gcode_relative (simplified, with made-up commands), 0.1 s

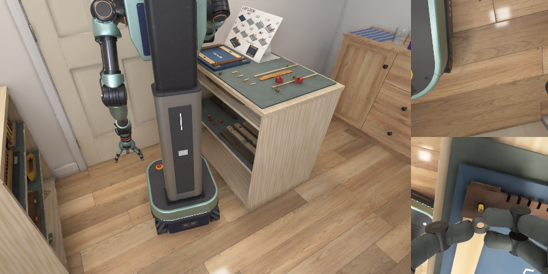R 640 -262 875, 0 0 -100, 51 -86 0, 7, tips 0 -13 130, 12 11 131, -12 11 131. L 80 286 428, 0 6 -100, 3 100 6, 126, tips 0 75 145, 12 -74 147, -12 -74 147. Base. Camera -1104 150 1480, 75 -21 -62, -27 -96 0

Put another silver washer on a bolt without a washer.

T1 G91 G1 X0.8 Y0.3 Z-2.2 A0.0 B0.0 C0.0 S0.0
